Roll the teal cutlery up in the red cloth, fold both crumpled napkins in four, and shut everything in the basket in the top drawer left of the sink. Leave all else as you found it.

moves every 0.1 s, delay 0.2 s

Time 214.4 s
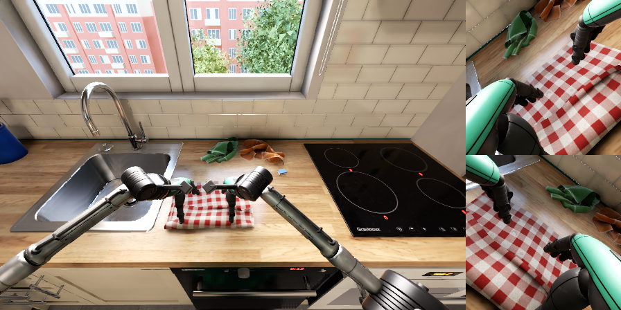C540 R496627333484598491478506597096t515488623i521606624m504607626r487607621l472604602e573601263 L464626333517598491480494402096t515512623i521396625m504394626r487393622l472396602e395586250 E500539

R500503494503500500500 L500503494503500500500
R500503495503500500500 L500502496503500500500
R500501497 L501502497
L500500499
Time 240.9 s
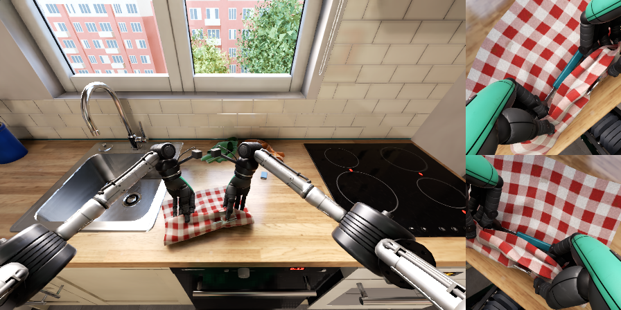C540 R496629324483549414479583552004t516542622i521565625m504559624r487557621l473561610e563582286 L464628323518549415480417448000t516458626i522445627m504451627r487453621l472451609e414584275 E500539

hold
hold
hold
hold
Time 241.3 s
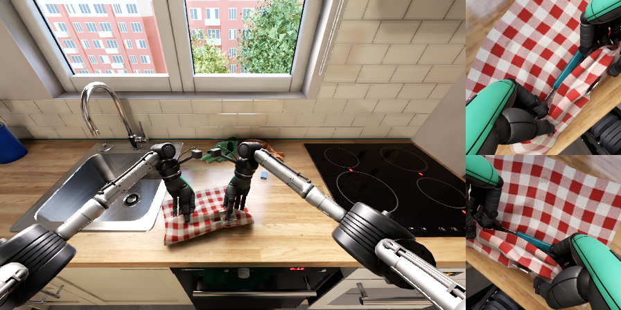C540 R496629324483549414479583552004t516542622i521565625m504559624r487557621l473561610e563582286 L464628323518549415480417448000t516458626i522445627m504451627r487453621l472451609e414584275 E500539

hold
hold
hold
hold
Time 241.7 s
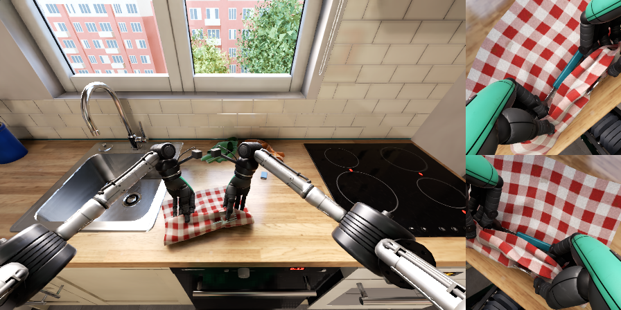C540 R496629324483549414479583552004t516542622i521565625m504559624r487557621l473561610e563582286 L464628323518549415480417448000t516458626i522445627m504451627r487453621l472451609e414584275 E500539

hold
L500500499501500500500
R500500499502500500500e506499500 L500500499502500500500
R500500498505500500500e511500498 L500500498505500500500
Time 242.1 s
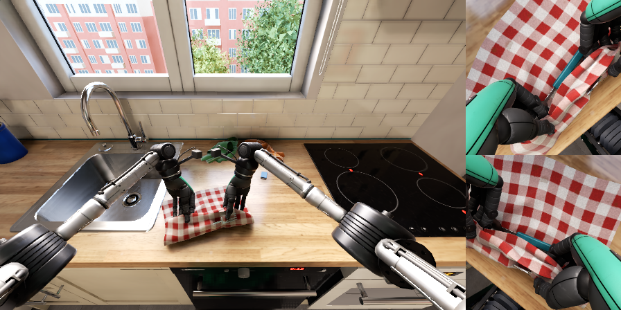C540 R496629324483549414479583552004t516542622i521565625m504559624r487557621l473561610e563582286 L464628323518549415480417448000t516458626i522445627m504451627r487453621l472451609e414584275 E500539

R500501496508500500500 L500500498508500500500
R500501496510500500500 L500500497510500500500
R500501495512500500500 L500500496511500500500
R500501495512499500500 L500500496512500500500
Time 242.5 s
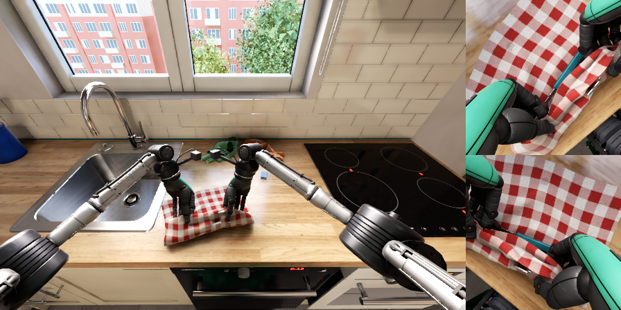C540 R496629323483556419479579558004t516542622i521565625m504559624r487557621l473561610e566583285 L464628322518556419480421442000t516458626i522445627m504451627r487453621l472451609e411585273 E500539

R500502495512500500500 L500501496512500500500
R500502496512500500500 L500502497512500500500
R500502496512500500500 L500502497512500500500
R500502497512500500500 L500502496512500500500
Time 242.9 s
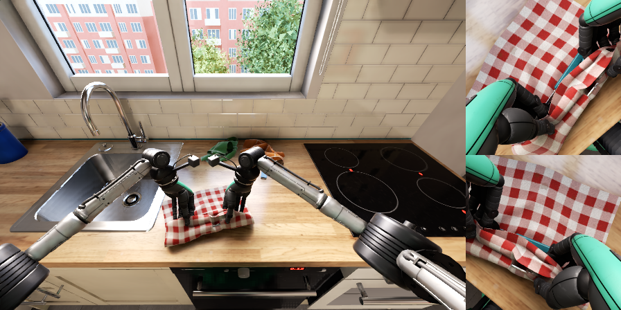C540 R496631322483569429479567571004t516542622i521564625m504559624r487558622l473561610e572585282 L464629321517569429480432429000t516458626i523445627m504452627r487453621l472451609e406586267 E500539

R500503496512500500500 L500503496512500499500
R500503497512500500500 L500503497512500500500
R500504496512500500500 L500503497512500500500
R500504497511500500500 L500503496512500500500
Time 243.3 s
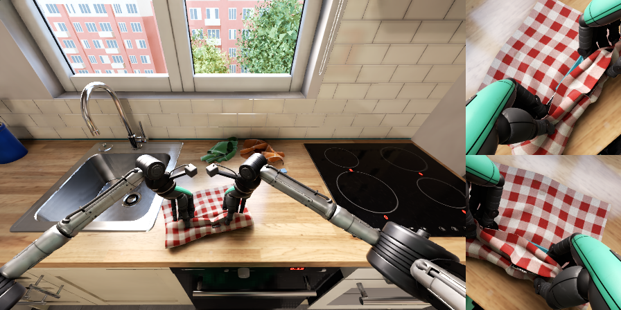C540 R496632321483580442479554581004t516543622i521564625m504559624r487558622l473561610e577587279 L464631321518580442480445419000t516458626i523444627m504452626r487453621l472451609e401586261 E500539

R500504497510500500500 L500504496511500500500
R500503497509500500500 L500503497509501500500
R500502498506500500500 L500502499506500500500
R500501499503500500500 L500501500504500500500
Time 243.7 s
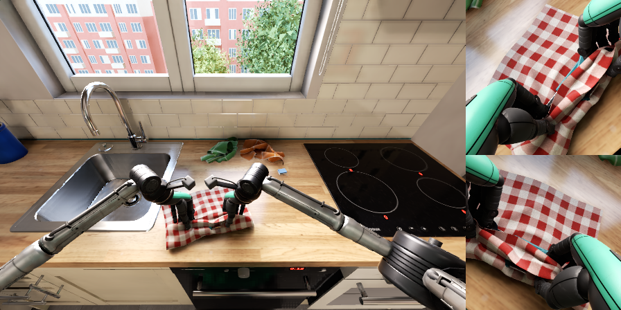C540 R496634320483588455479541589003t516543622i521563624m504559624r487558622l473561610e581588275 L464633320517588456480459411000t516458626i523444627m504452626r487453621l472451609e397586255 E500539

R500501500
hold
hold
hold
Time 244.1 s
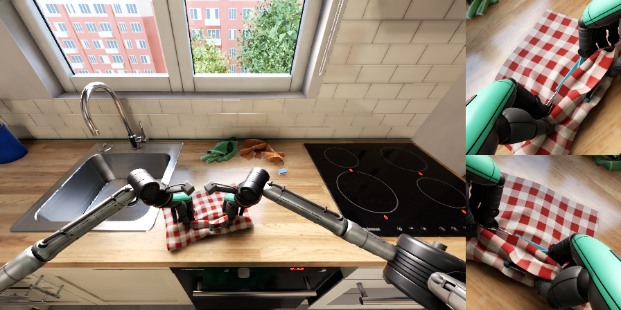C540 R496634320483590459478537590003t515543622i521563624m504559624r487559622l473561610e583589274 L464633320517590460480464409000t516458626i523444627m504452626r487453621l472451609e395586252 E500539

hold
hold
hold
hold
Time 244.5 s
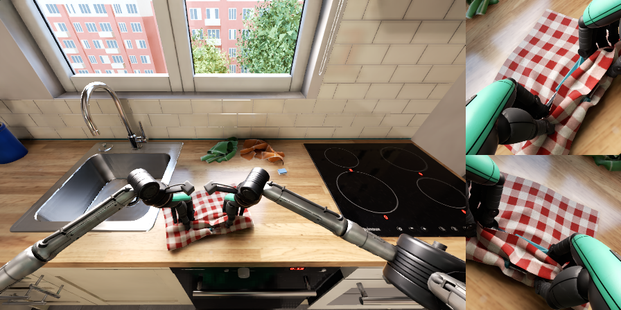C540 R496634320483590459478537590003t515542622i521563624m504559624r487559622l473561610e583589274 L464633320517590460480464409000t516458626i523444627m504452626r487453621l472451609e395586252 E500539

hold
hold
hold
hold
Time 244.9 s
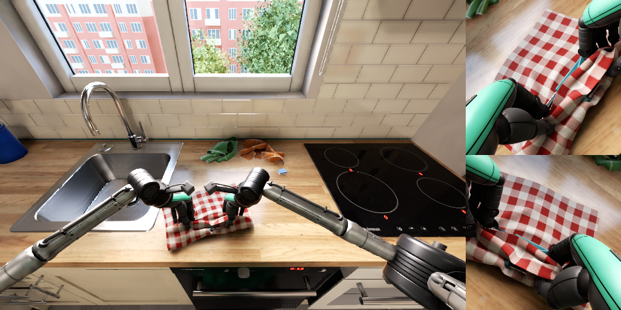C540 R496634320483590459478537590003t515542622i521563624m504559624r487559622l473561610e583589274 L464633320517590460480464409000t516458626i523444627m504452626r487453621l472451609e395586252 E500539

hold
hold
hold
hold
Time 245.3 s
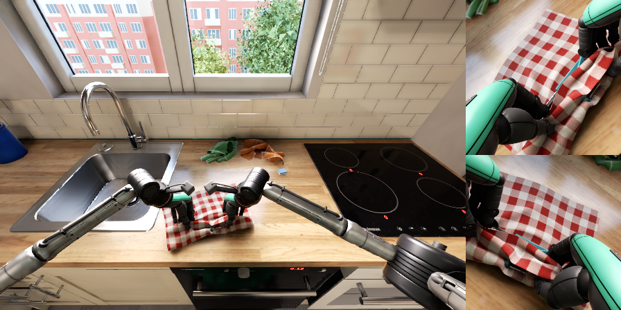C540 R496634320483590459478537590003t515543622i521563624m504559624r487559622l473561610e583589274 L464633320517590460480464409000t516458626i523444627m504452626r487453621l472451609e395586252 E500539

hold
hold
hold
hold
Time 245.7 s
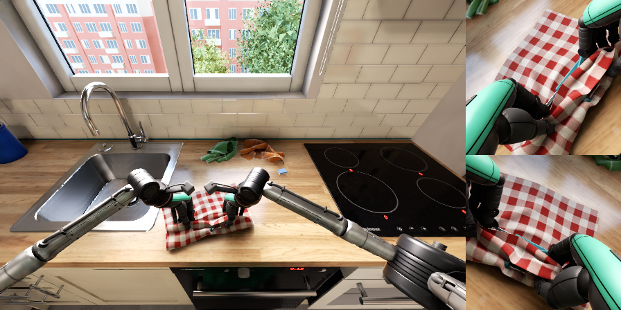C540 R496634320483590459478537590003t515543622i521563624m504559624r487559622l473561610e583589274 L464633320517590460480464409000t516458626i523445627m504452626r487453621l472451609e395586252 E500539

R500500500501500500500t501508497m500499500r500499499l500501500 Lt500478492i498512496m500505497r500499501l500499500
Rt500498500i500502500m500505501r500505500l499507500 Lt499493497i498502498m499494499r499490502l498491502
Rt500481502i500511501m500509501r500514500l499514501 Lt499514500i499486500m499476502r499480502l498479502
Rt499473503i500516501m500514501r499518500l498518500 Lt499529499i499481499m500469501r500474500l500472500
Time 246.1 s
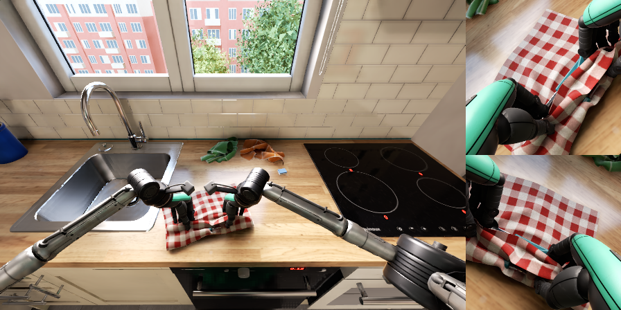C540 R496634320483590460478536591003t516543622i521563624m504559624r487559622l473561610e583589274 L464633320517590460480464409000t516458626i522444627m504451626r487452622l472450609e395586252 E500539

Rt499476502m500514501r500516500l500514499 Lt500527499i500478499m501477500l502480499
Rm500511500r501512499l501508499 Lt499521498i500487499m501490498r501491499
Rt500495500r501509499 Lt500507499m500496499r501493499l501494499
Rm500504500 Lt500502500m500497499
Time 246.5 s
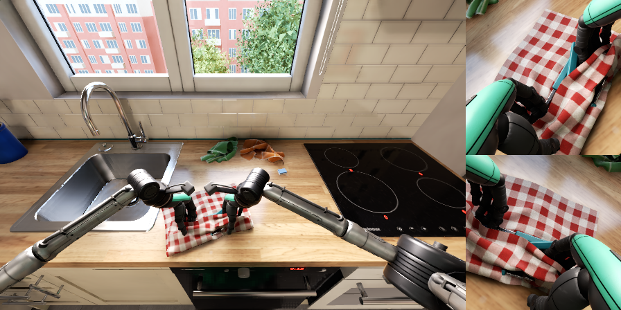C540 R496634320483590460478536591044t515517625i521578625m504575626r487577622l471580610e583589274 L464633320517590460480464409044t515482625i521424626m504423626r487426622l472423610e395586252 E500539

Rm500503500
Rr500502501 Lt500499500m500498499
Rr500501501
Rr500500501
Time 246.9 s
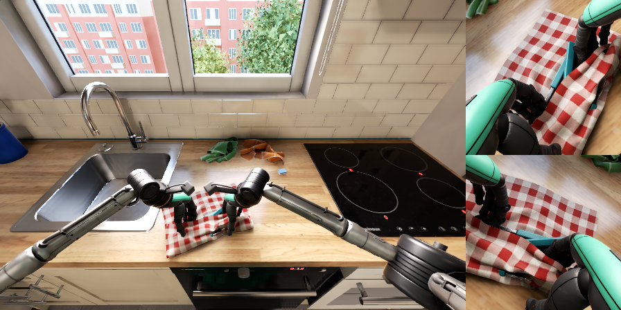C540 R496634320483590460479536591050t515514625i521579625m504579625r488583621l472582609e583589274 L464633320517590460480464409051t515486624i521421625m504420625r488421622l472418610e395586252 E500539

Rr500499501 L500500500m500501501
hold
Rr499498500
hold
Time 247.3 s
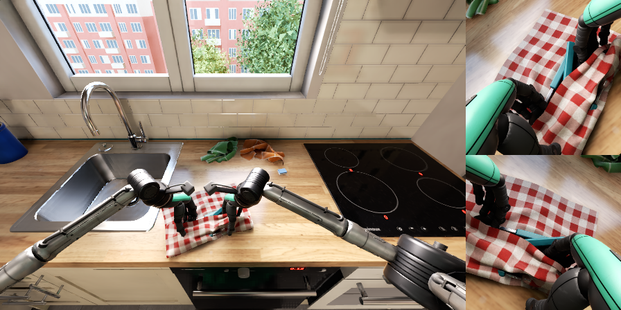C540 R496634320483590460479536591050t515514625i521579625m504580625r488582622l472582609e583589274 L464633320517590460480464409050t515486624i521421625m504420625r488421622l472418610e395586252 E500539

Rr500498500
Rm501500501r500499500
hold
hold
hold
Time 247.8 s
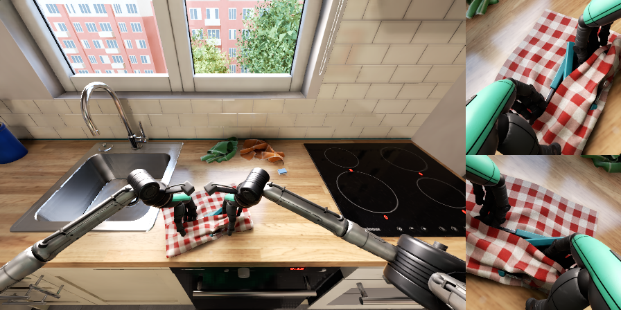C540 R496634320483590460478536591050t515514625i521579625m504580625r487580622l472582609e583589274 L464633320517590460480464409050t515486624i521421625m504421625r488421622l472418610e395586252 E500539

Rm499501500
hold
hold
hold
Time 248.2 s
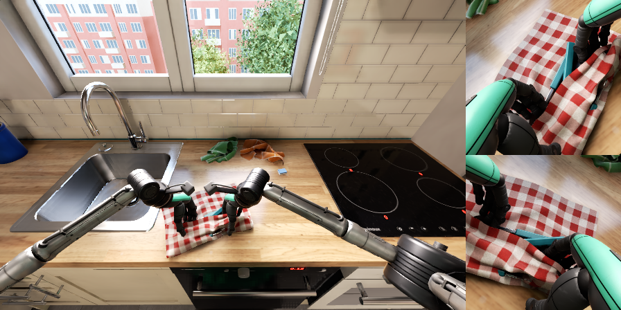C540 R496634320483590460479536591050t515514625i521579625m505579626r487580622l472582609e583589274 L464633320517590460480464409050t515486624i521421625m504421625r488421622l472418610e395586252 E500539

R500497501 L500497501
R500493502 L500493502
R501487504 L499488504
R503484506501499500500 L498484506501500500500
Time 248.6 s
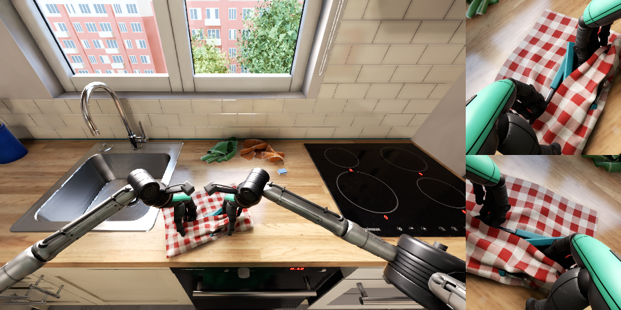C540 R496634320483590460478536591050t515514625i521579625m504579625r487580622l472582609e583589274 L464633320517590460480464409050t515486624i521421625m504421625r488421622l472418610e395586252 E500539

R507483508504498499500 L494483508504502501500
R511484510507498498500m500499500 L491484509507503501500
R516487512509497498500 L487488510509504502500
R518489513510496498500 L485491510511504502500
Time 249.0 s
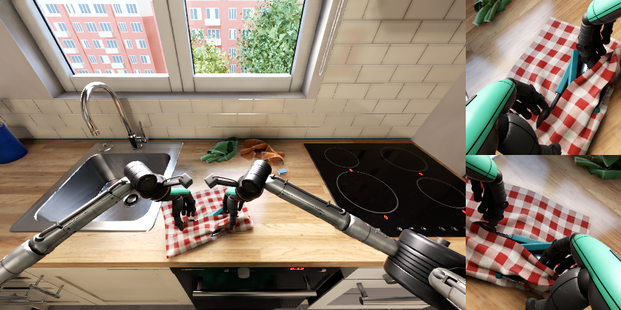C540 R497628323484591462477534591050t515514625i521579625m504580625r487580622l472582609e584587275 L463627322516591462479465408050t515486624i521421625m504421626r488421622l472418610e394584254 E500539

R520491514511495498500 L484493511512504502500
R520491514512495498500 L483493511512505502500
R521492514512495497500e519489495 L482493512512505503500
R520492514512496497500 L483493511511505502500
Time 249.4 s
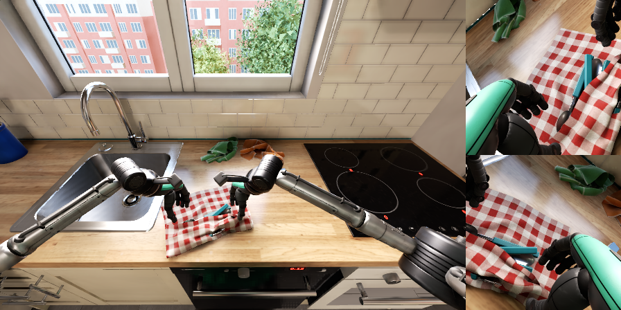C540 R504624328489596474473522594050t515514625i521579625m504579625r487580622l472582609e589584275 L457623327512596475475478406050t515486624i521421625m504421626r488421622l472418610e390581251 E500539

R519493513511496498500 L485494510511504502500
R517494511509496498500 L486495509510503502500
R513496508507497498500 L490496507507503502500
R508497505505498499500 L493497505505502501500
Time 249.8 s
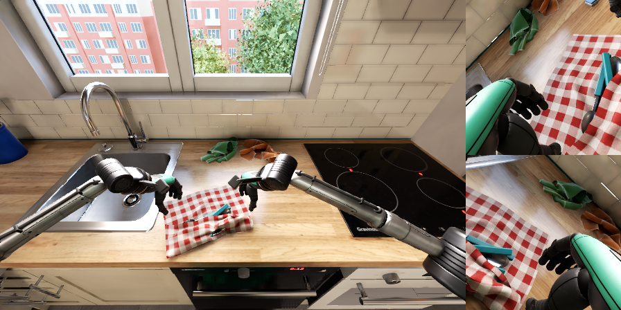C540 R512621335493599490468507594050t515514625i521579625m504579625r487580622l472582609e597580272 L450621332507599490469493405050t515486624i521421625m504421626r488420622l472418610e386577247 E500539

R504499502
hold
hold
R498501502 L500501499499499500500
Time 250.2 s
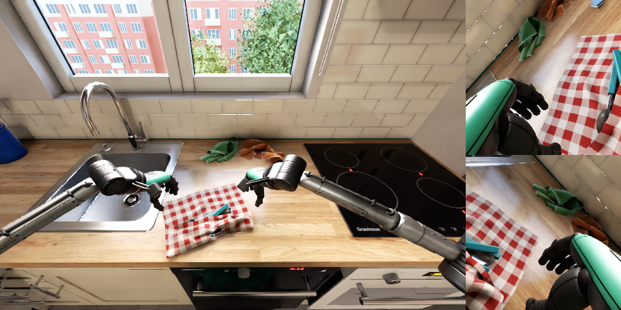C540 R517620338495600497465501594050t515514625i521579625m504579625r487580622l472582609e600579270 L446620335505600498467500406050t515486624i521421625m504421626r488420622l472418610e384575245 E500539

R495502505499499499500 L501502499498498501500
R490504510497498498500 L502504498497497501500
R486506513496498498500 L502506497496496502500
R484507516495498497500 L502508495495494502500
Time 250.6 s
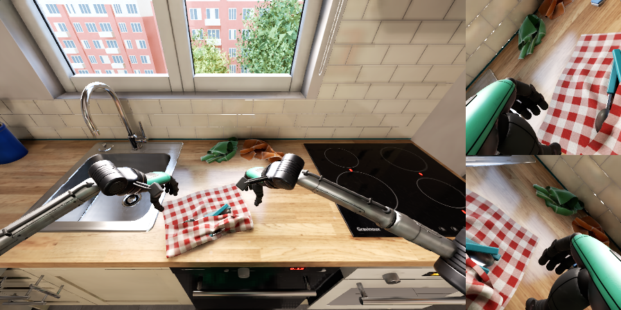C540 R515620339496600496464502593050t515514625i521579625m504579625r487580622l472582609e599579271 L447620334505600496468498405050t515486624i521421625m504421626r488420622l472418610e384575246 E500539

R482508517495497497500 L503509495494493502500
R481508518495496497500 L504509495494494503500
R483510517495497497500 L504509495494494503500
R486512514496498497500 L503512495495495502500
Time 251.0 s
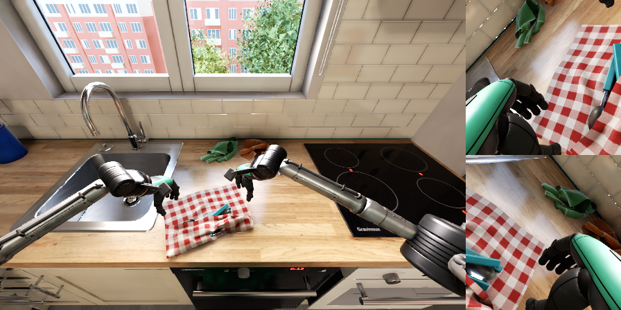C540 R509624345500599489461510591050t515514625i521579625m504579625r487580622l472582609e590580278 L448624332503599489476490403050t515486624i521421625m504421626r488420622l472418610e387578247 E500539

R489515511497498498500 L502514497496496501500
R493518506 L501516498498498501500
R497518503 L501515498499499501500
R499515501 L501513499
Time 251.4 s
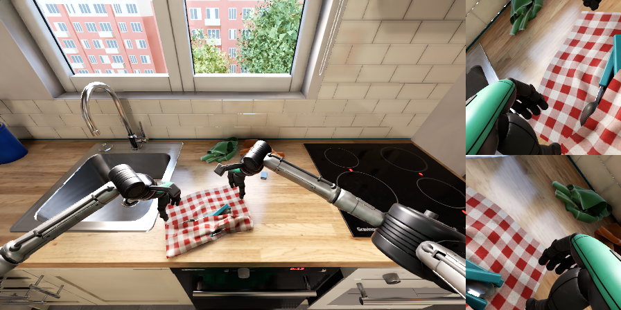C540 R503629350504598483458517589050t515514625i521579625m504579625r487580622l472582609e579579284 L449629330501598483483483403050t515486624i521421625m504421626r488420622l472418610e389581249 E500539

R500510500 L501508499
L500504500
R500501500
hold
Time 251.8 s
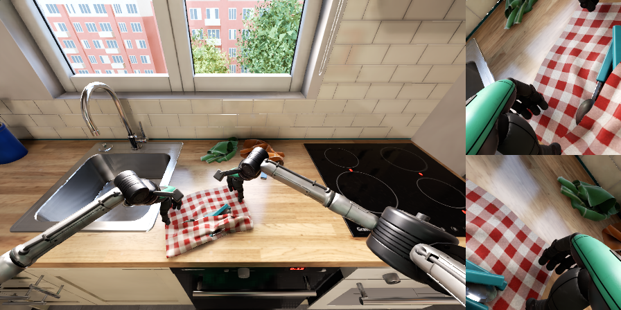C540 R503635351504598483458517589050t515514625i521579625m504579625r487580622l472582609e577581283 L449634330501598482484482403050t515486624i521421625m504421626r488420622l472418610e391582249 E500539

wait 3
R500500500 L500500500
R500501500 L500501500
R500503500 L500503500
R501504499 L500504499
R501505499 L500505499
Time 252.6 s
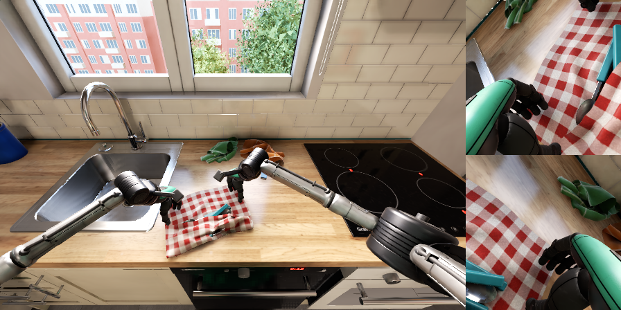C540 R503635351504599483458517589050t515514625i521579625m504579625r487580622l472582609e577581283 L449634330500598482483483403050t515486624i521421625m504421626r488420622l472418610e391583249 E500539

R500505499 L500505500
R500505500499499499500 L500505500
R500504500 L500505500
R500503500
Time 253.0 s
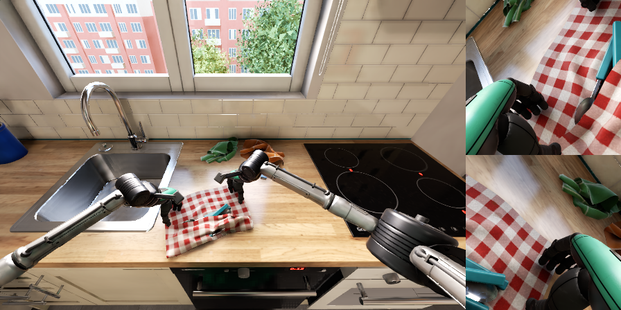C540 R503637351504599483458517589050t515514625i521579625m504579625r487580622l472582609e577582283 L449636330500598482483483403050t515486624i521421625m504421626r488420622l472418610e391583248 E500539

L500502500
R500499500 L500500500
Rm500501500
hold
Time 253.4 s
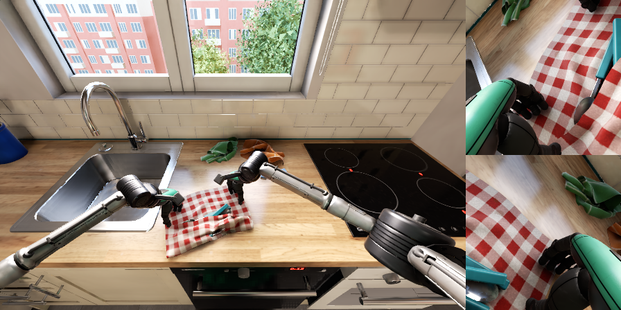C540 R503638351505598482457518589050t515514625i521579625m504579625r487580622l472582609e576582283 L449637330501598482483483403050t515486624i521421625m504421625r488420622l472418610e391583248 E500539

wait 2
L500500499m500499500
hold
R500500499
R500501499 L500501500
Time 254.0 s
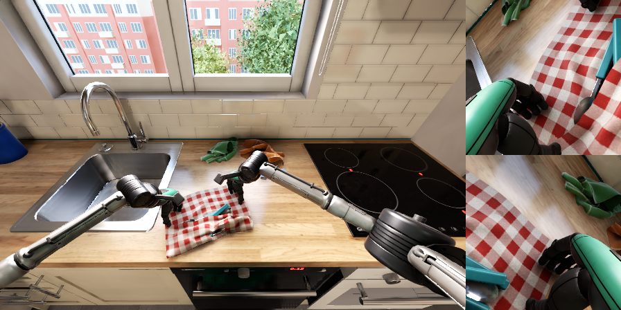C540 R503638351505598482457518589050t515514625i521579625m504580625r487580622l472582609e576582283 L449637330500598482483483403050t515486624i521421625m504421625r488420622l472418610e391583248 E500539

R500502499
R500502500 L500502499
R500502500
hold
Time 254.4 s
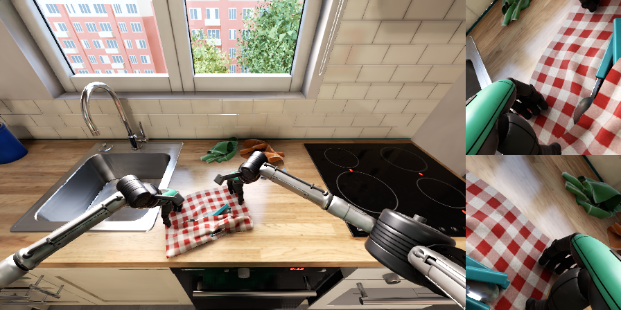C540 R503638350505598483457518589050t515514625i521579625m504579625r487580622l472582609e576582283 L449637330501598482483483403050t515486624i521421625m504421625r488420622l472418610e391583248 E500539

hold
L500502500
R501502501500501500500 L500502502
R502502502500502500500i500501500 L500502505500501500500i499500500
R503502504499503500500 L501502509500503500500
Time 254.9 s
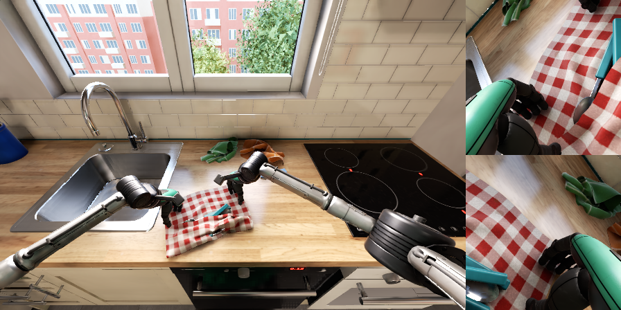C540 R503639351505598483457517589050t515514625i521579625m504579625r487580622l472582609e576582283 L449637330501599483483483403050t515486624i521421625m504421625r488420622l472418610e391583248 E500539

R504502506499504500500 L501502513499504500500
R505502507500505500500 L501503516499504500500m500498501
R505502508500505500500 L501503517499504500500
R506502508499505500500 L502503517499505500500i501497500
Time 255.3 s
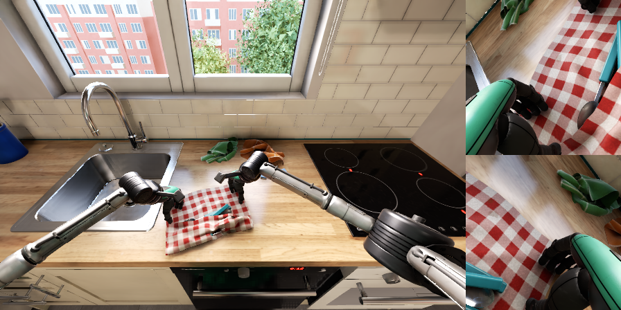C540 R504639352504598483461517591049t515514625i521579625m504578625r487580622l472582609e576582283 L449637334500598483480483404049t515486624i520423625m504422625r488420622l472418610e393584250 E500539

R505502508499506500500m500502501 L502504517499505501500i501496501m500496501
R505503508500506500500 L502504517500505501500
R505503508500505500500i499502500 L501504517499505500500m499495501
R505503508499505500500m500503501 L501504517499505500500i500495500
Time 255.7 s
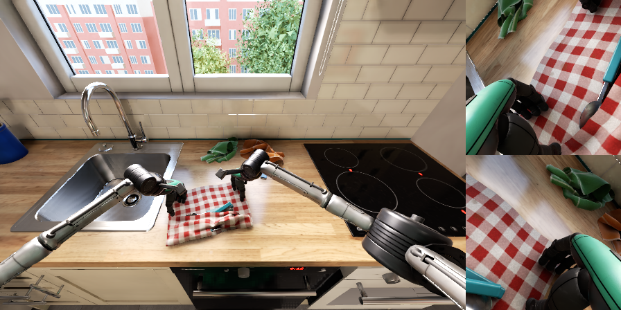C540 R505639355502598483468517593049t515514625i521579625m504578625r487580622l472582609e575582284 L450637341499598483474483405048t515486624i521423625m504422625r488420622l472418610e396585256 E500539

R505503508499505500500 L502505517499505500500i500494500
R505503508499505499500 L502505517499505500500i500494500m500496501
R506503508500506499500i500502501m500504502 L502504517499505501500
R505503508500506500500 L502504517499505501500i500494501m500495502
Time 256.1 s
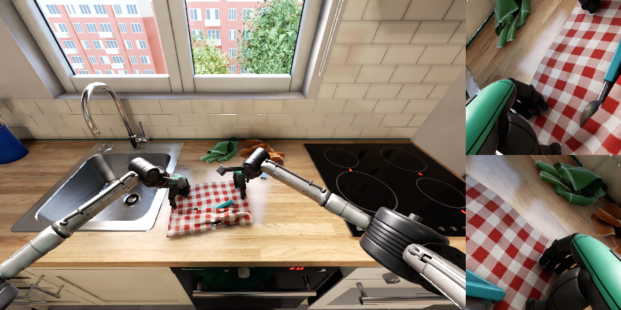C540 R507639358500598482473517595049t515514625i520579625m504578625r487580622l472582609e575582284 L451637347498599483468483407049t515486624i521422625m504422625r488420622l472418610e399585261 E500539

R505503507499505500500 L502505517499505501500
R505503507499505500500i501501500m499504501 L503505517499505500500
R505503508499506499500 L502505517499505500500
R504503508499505499500m499505501 L502505516499505501500
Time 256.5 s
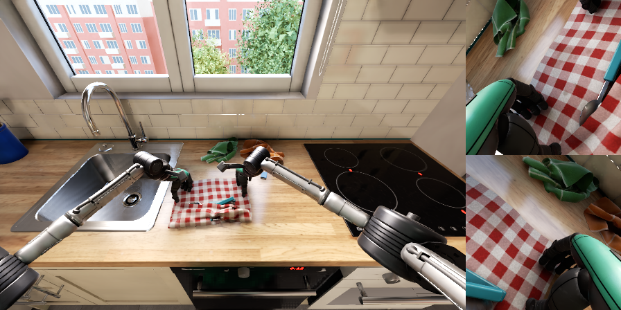C540 R509639361499599483481517597050t515514625i520580626m504578626r487580622l472582609e574582285 L452637355497599483460483410050t515486624i521420626m504421625r488420622l472418610e403585266 E500539

R504503506499504500500 L502505514499505501500m500496501
R504503505499504500500 L501505511i500497500
Ri500500499m500504501 L501505507499502500500
Ri500499500
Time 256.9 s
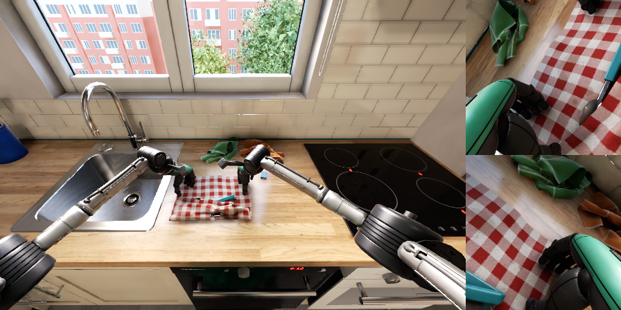C540 R510639363498598483487517598050t515514625i521580626m504579626r487580622l472582609e573582285 L453637361496599484454484413051t515486624i521420626m504421626r488420622l472418610e407584271 E500539

Rm500504500
L499504501499500501500i500497499
Li499498499
hold
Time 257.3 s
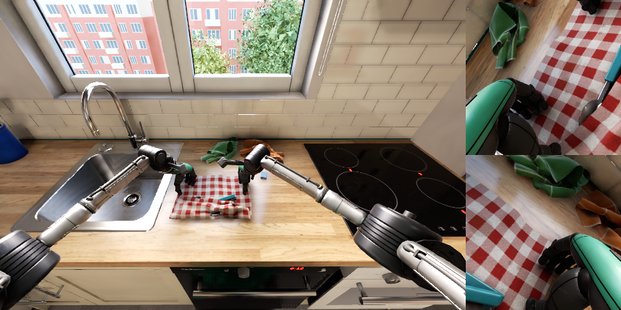C540 R510639363498598483489517598050t515514625i521579626m504579625r487580622l472582609e572582286 L453637362496599484453484413051t515486624i521420626m504421625r488420622l472418610e409584272 E500539

L499504500
Li500501500m500495501
R501501501t500503500i500497500m500498501r500497500l500497500 L499503500
R501498501t501504499i500498499m500500501r500494500l500494500 L499500500i501502501
R501493501t500501500i500499500r500498500l500498500 L499495500
R500485499500500500500t500501500i500499500m500499500r500498500l500498500 L499488499
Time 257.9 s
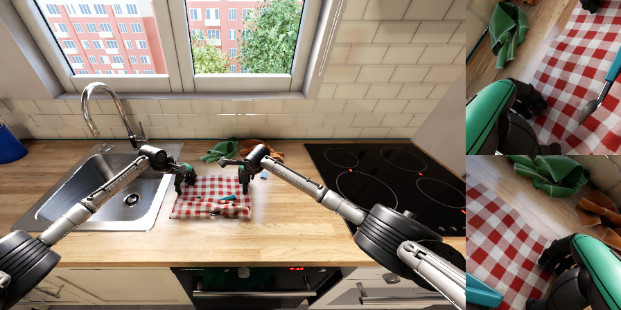C540 R510639363498598482489517598048t515515625i521578626m504579625r487578622l472580609e572581285 L453637362495599484453483413051t515486624i521419625m504421625r488420622l472418610e409584272 E500539

R500479495501500500500t500507499i500496500m500497499r500496500l500497500 L498482497500499500500i500501500m499500500
R499479488503500500500t500501500i500499500m500496499r500501500l500501500 L495481492502499499500m500503499
R498482482504501500500m500498500r500500499l500501500 L492483487503499498500m500504499
R498487476505501501500r500503500l500502500 L489486483504498497500
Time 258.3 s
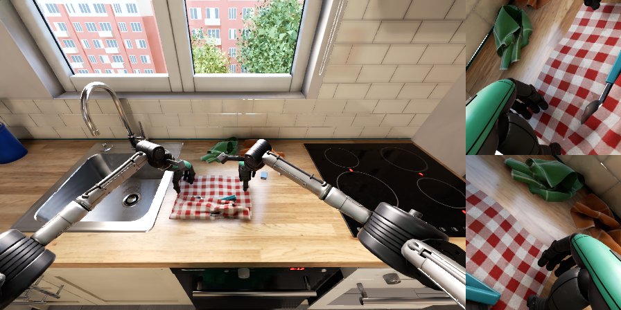C540 R510632362498599483489516598041t515520624i521575625m504578625r487574622l472576609e574580285 L452632360495599484454483413052t515486624i521420626m504417626r488420622l472418610e407583271 E500539

R497489472506500501500 L487488481505497496500
R498491471506500501500 L486490480506497496500
R497492471506501500500 L487490479505498497500
R498495472505501500500e514503489 L486491478504498497500
